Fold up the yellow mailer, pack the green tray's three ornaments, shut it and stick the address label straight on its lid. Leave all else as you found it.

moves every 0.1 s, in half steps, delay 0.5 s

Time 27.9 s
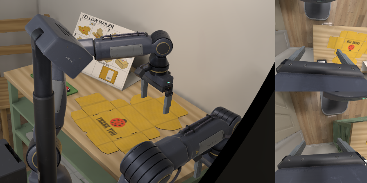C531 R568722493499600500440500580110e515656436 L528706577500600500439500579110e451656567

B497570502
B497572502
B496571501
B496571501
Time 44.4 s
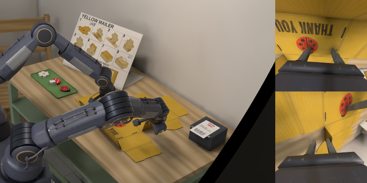C531 R537779644500581559453448571036e497695553 L496787674525595516446500584070e420682659

R468524547500500498500
R492494510491502494500
R513466475482504489500
R529440460475502485500
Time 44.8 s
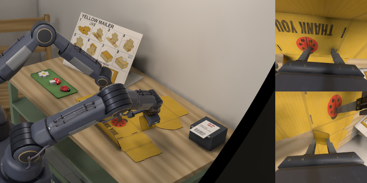C531 R530778655500581559453448571036e496693561 L496787674525595516446500584070e420682659

R530432464470498483500
R526448477473498485500
R522472486479498488500
R518484490482498489500
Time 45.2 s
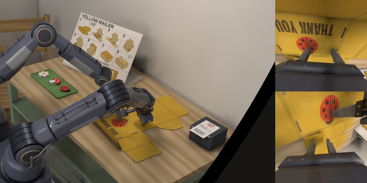C531 R525782662502582557452451573036e494693569 L496787674525595516446500584070e420682659

R517486491482498489500
R515498493477500486500
R511514496472502483500e484506546
R509524502479502486500
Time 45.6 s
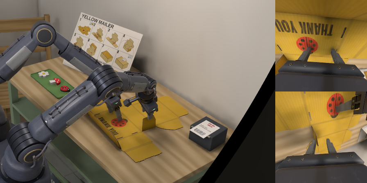C531 R531770655512591540448471580036e486683573 L496787674525595516446500584070e420682659

R507528505
R507530503498500498500
R507528503
R505518503
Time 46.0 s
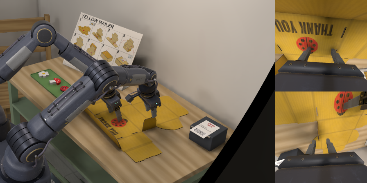C531 R535768653519594527445488583036e483682578 L496787674525595516446500584070e420682659

hold
R500498500500500498500
hold
hold
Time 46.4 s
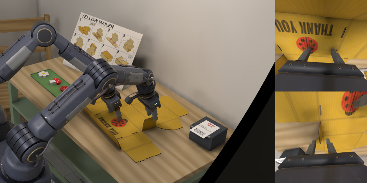C531 R537774654525595517445499584036e482685585 L496787674525595516446500584070e420682659

hold
hold
R500500498
hold
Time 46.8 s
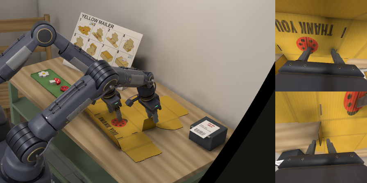C531 R538776654526595517445500584036e483686586 L496787674525595516446500584070e420682659

hold
hold
R500500500500500500496
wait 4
R500498500500500500496
hold
R500500500500500500496
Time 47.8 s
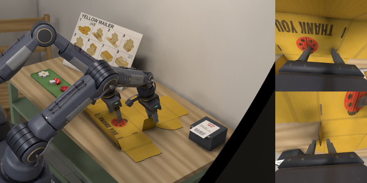C531 R538776654526595517445500584036e483686586 L496787674525595516446500584070e420682659

hold
R498500498500500500496
hold
R500498500500500500496
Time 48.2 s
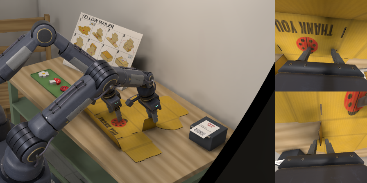C531 R538776654526595517445500584028e483686586 L496787674525595516446500584070e420682659

hold
R500500500500500500496
hold
R498500498500500500497
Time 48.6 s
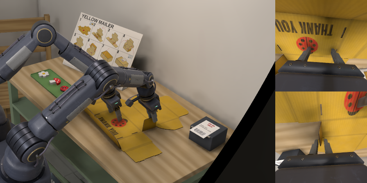C531 R538776654526595517445500584020e483686586 L496787674525595516446500584070e420682659

hold
R500498500500500500497
hold
hold
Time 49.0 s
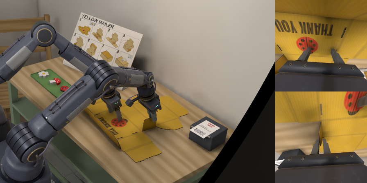C531 R538776654526595517445500584012e483687586 L496787674525595516446500584070e420682659

R497494496
R487488496500500500497
R476482492
R468476484498500500500
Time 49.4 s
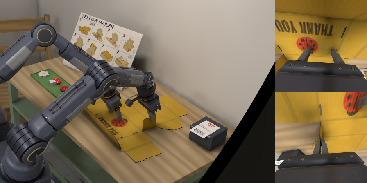C531 R537776655526595517445500584004e483687586 L496787674525595516446500584070e420682659

R457474476496500501506
R450478471
R443484468
R443494466
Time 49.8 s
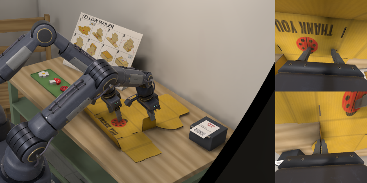C531 R536775654526595518445499584003e483686585 L496787674525595516446500584070e420682659

R443508468
R445518470
R450528471
R457532476
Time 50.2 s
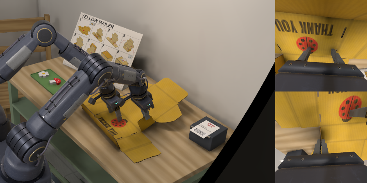C531 R529771649528595517447500585003e478678582 L496787674525595516447500585070e420682659

R464532481
R473528487
R487534494495498507500
R503544506492498514500
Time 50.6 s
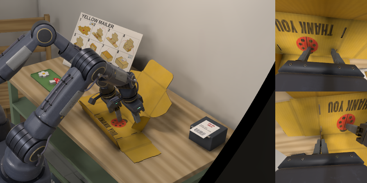C531 R519772643528594518447500584003e473672577 L496787674525595516447500585070e420682659

R514552511492498514500
R512552512
R507546507 L494516501496502499500
R505530505 L491496504493506493500
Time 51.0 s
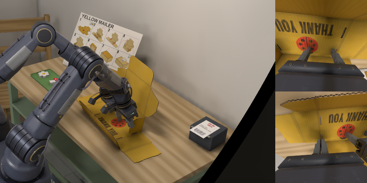C531 R514777640527595518446500584003e471670577 L496787674525595516447500584070e420682659

R498518498495500507500 L486480511489510486496
R486514489487500519500 L477470519486510482500
R474512483483500526500 L471470520486510482500
R467510478479500530500 L468480523489510484496
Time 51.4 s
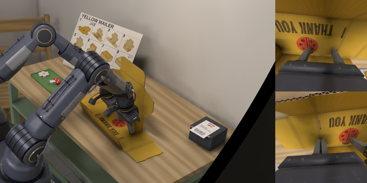C531 R515785641521597514446500584003e476676580 L496787674526595517445500584070e420682659

R465508478479500530500 L462488526489512484500
R468508480481500530500 L461494528488512482496
R473508485485500525500 L457496531488510482500
L457496531489510484496
